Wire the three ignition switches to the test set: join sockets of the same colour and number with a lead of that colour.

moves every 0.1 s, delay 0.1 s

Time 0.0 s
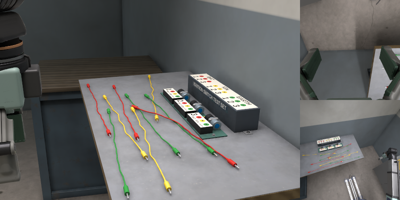C521 R447559352500600500474500597096e423506359

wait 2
R500501500e500500501
Re499499500
Re500499500
Re499498500
Re500498500
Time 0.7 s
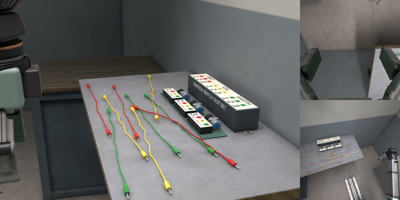C521 R447559352500600500474500597096e423506359

Re499497500
Re499497500
R500500500e500497500
hold
R500498500
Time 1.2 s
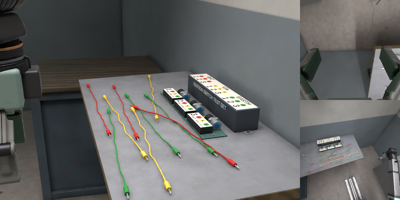C521 R447559352500600500474500597096e423505359

hold
hold
hold
R500500500 B504500500
B512500500
B522500500
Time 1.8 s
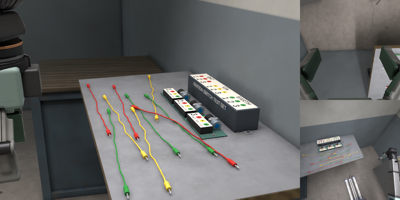C521 R447558352500600500474500597096e424504359

B531500500
B540500500
B549500500
B556500500
B561500500
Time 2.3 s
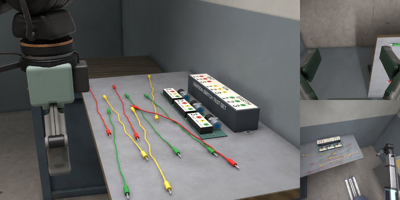C521 R465558357500600500474500597096e441504363

B565500500
B568500500
B570500501
B570500501
B569500500
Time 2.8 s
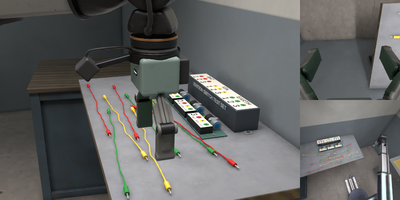C521 R499559366500600500474500597096e475504372

B566500500
B562500500
B556500500
B550500500
B542500500
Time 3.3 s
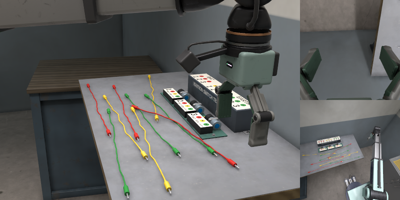C521 R532559375500600500474500597096e508504381

B533500500
B524500500
B514500500
hold
hold
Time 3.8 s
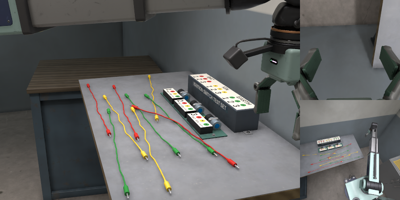C521 R548559380500600500474500597096e524504386

R495501511500501501460 B500500500
R491504525499502502460
R484507545499505505460
R477508560498508507500
R473509571499510509460
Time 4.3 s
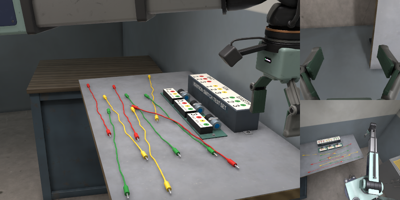C521 R546560386498600499476500597080e523505391

R471511577498512510462
R470511579499513512500
R470511580499514513500
R470511580500515514500
R470511580500516514500
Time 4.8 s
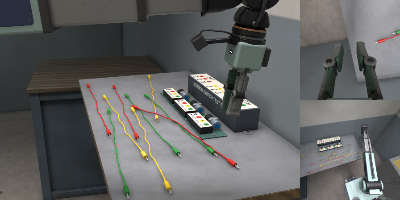C521 R534564416484599498492500600018e519509418

R470511580501516515500
R470511580502517515500
R470511579503517515500
R470512579504518514500
R470512579505518514500
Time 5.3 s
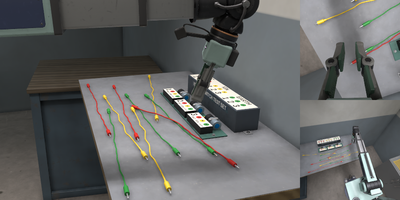C521 R522568448465594505515500599019e517516442

R470511579506518514500
R470511579506518515500
R470512579507518516500
R471512579507517516500
R470512579508517515500
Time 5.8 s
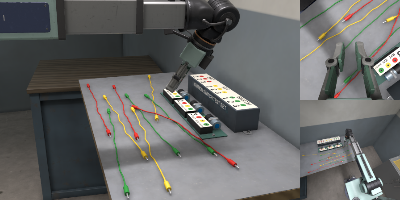C521 R510573479450584521538500592019e514524461

R470511579508516514500
R470512579508516513500
R470515579509516512500
R471520577509515511500
R474532569509514509500
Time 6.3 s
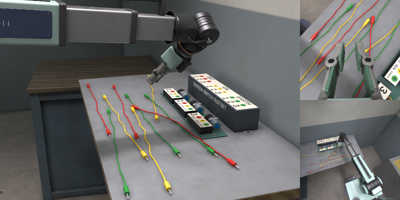C521 R498578511442571540557501582019e507535479

R478544558508513508500
R485553540507511506500
R492554523506509505500
R497546510504507503500
R500535503
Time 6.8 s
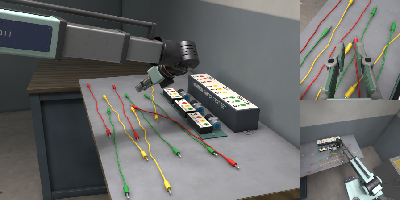C521 R489595532442560556570500572019e500555489

R501521501
hold
hold
hold
R500500500500500500500
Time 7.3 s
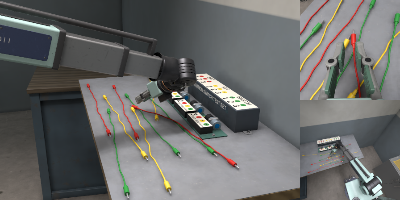C521 R489604533444558559572500569019e499564489

hold
R499505504
R498514511
R498522515500501500500
R498526514
R499522509
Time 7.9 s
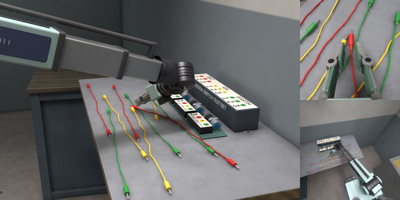C521 R488608536444558559573500569019e499567491

R499514505
hold
hold
R500501500500500500481
hold
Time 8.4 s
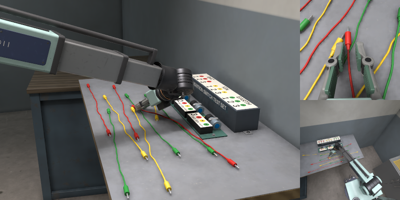C521 R488613538444558560573500568019e499572493

hold
hold
hold
hold
R507494504500504500500
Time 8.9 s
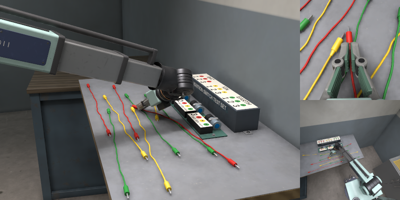C521 R488613538444557560573500568002e499572493

R514490507500507500500
R519494509500509500500
R518503509500509500516
R512507506
hold
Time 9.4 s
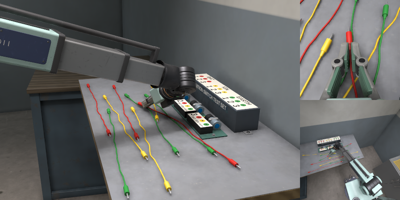C521 R493612540450558564579500561008e501570493

hold
hold
hold
hold
R495499500500493500500
R491498500500487500500
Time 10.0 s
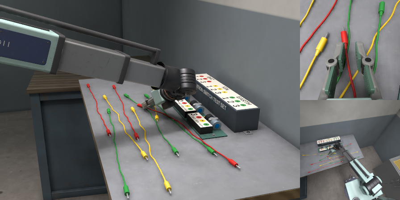C521 R494613541451558565580500560019e501572493

R492498500500487500500
R495498500
R498499500
hold
hold
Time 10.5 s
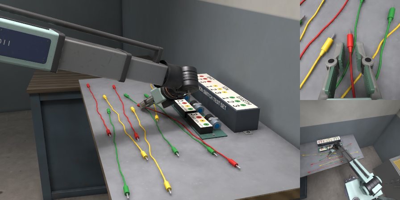C521 R492612541443558559572500570019e503571496

hold
R495502506
R491503511500500500482
R490503511
R494502507
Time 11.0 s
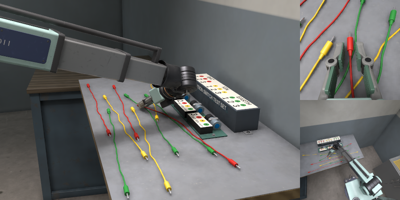C521 R490613543443558559572500570019e502572498

hold
hold
hold
hold
hold
R500490500499499499500
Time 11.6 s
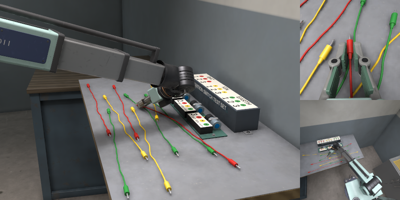C521 R489613544443558559572500570011e501572499

R501478500497497496500
R503463500491491489500
R506454499485484482500
R508451499480478475500
R510451499479475471500
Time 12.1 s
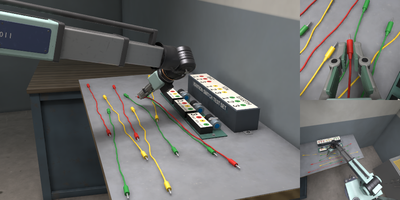C521 R490602544445570546564499577011e501559503

R511454498480474467500
R514457497482474465500
R518463495484474463500
R523470493487474462500
R528479490490474461500
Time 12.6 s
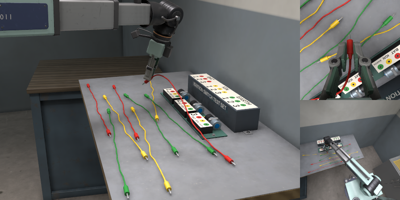C521 R496585543476597509532499595011e492530521

R532489488493473461500
R536499487495473460500
R538507487498473460500
R539517489501474461500
R539525492504476464500
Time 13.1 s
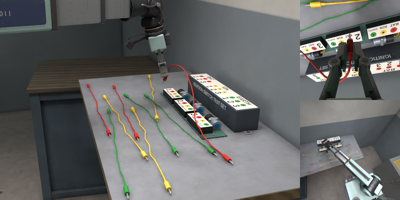C521 R509582538528596502495499600011e476525521

R536533497504482473500
R530537502504489483500
R521535504502494491500
R513529503
R507518501
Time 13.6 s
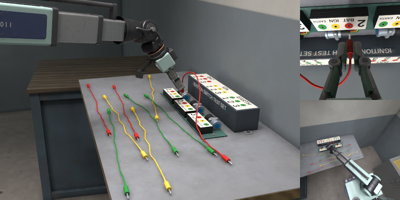C521 R521594538554583514475500597011e472542514

R503509500
hold
hold
hold
hold
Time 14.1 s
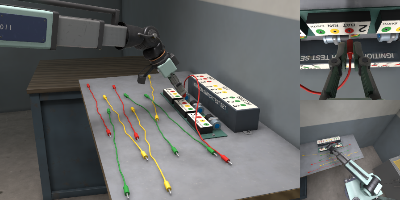C521 R523598538554583515474500597011e473546514

hold
R500502500
R501504500
R501506500
R501506500
R500506500
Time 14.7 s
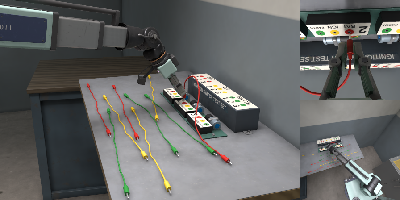C521 R523599538554583515474500597011e473547514

R500506500
R500505500
hold
hold
hold
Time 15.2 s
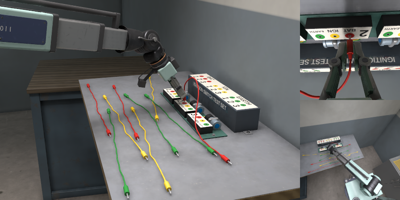C521 R523601538554583515474500597011e473549514

R500508500
R500515500
R500519500
R500520500
R499519500
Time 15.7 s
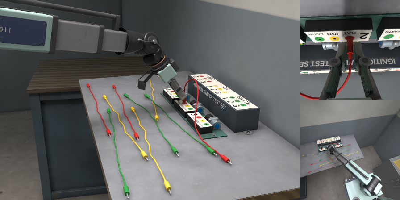C521 R523603538555582515474500597011e473551514

R499516500
R499507500
R499500500
R499498500
R499496500
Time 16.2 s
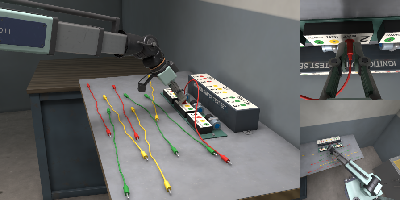C521 R523604538556582515474500597011e473552513

hold
hold
hold
R499497500500500500510
R499497500500500500508
hold
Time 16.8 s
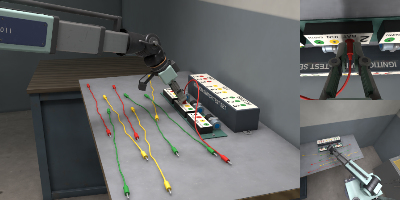C521 R523604538554583514474500597011e474551514

hold
hold
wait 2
R500501500
hold
hold
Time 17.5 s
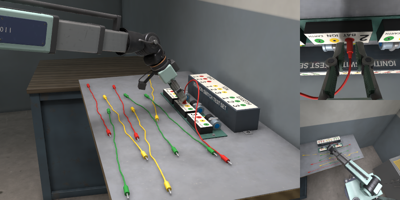C521 R523603538554583514474500597019e474550514

hold
R496489499
R491476498
R482459495500498502500
R474447491499494505500
R472442481496487511500
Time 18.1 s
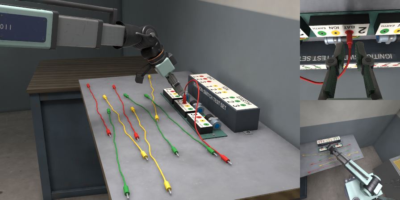C521 R520595537553584515473500596019e472545513

R477445469493480517500
R490457456490475521500
R504472446488471524500
R516485441485469524500
R523494439483468524500
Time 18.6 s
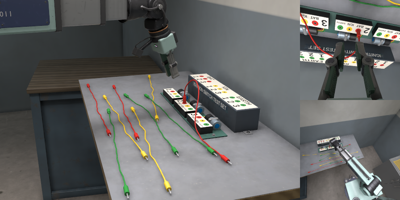C521 R514577522527595515447501585019e476524501

R526498440480468522500
R527501441478468521500
R527502442476467519500
R526503443474467517500
R526503444472467515500
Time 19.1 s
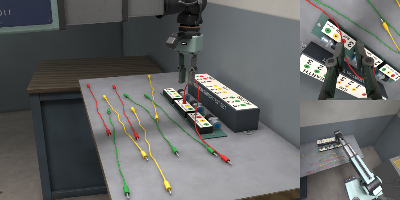C521 R524576499496600492415501553019e502519492

R525503444470467512500
R525505443469468509500
R525507443469468506500
R524514443469468503500
R523523445470468501500
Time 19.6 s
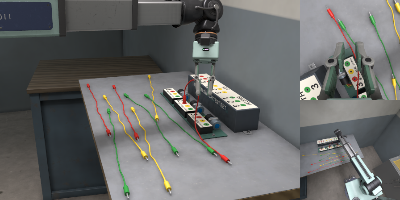C521 R534578476495587452401501511019e514526493

R519537453471470498500
R515549463473472497500
R509554477477475496500
R505553488482480495500
R502544496488486496500
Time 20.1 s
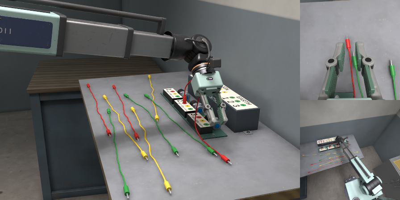C521 R540594460521564426404500472019e507549491

R500533499493492497500
R500520500497496499500
hold
hold
hold
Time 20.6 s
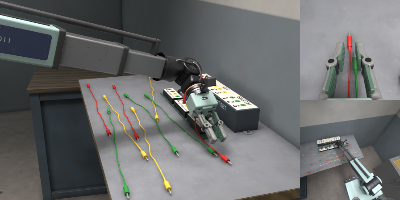C521 R540605460530557424407500463019e502565492

hold
R503509491
R506518483
R508525479500499500500
R507526482
R504520489
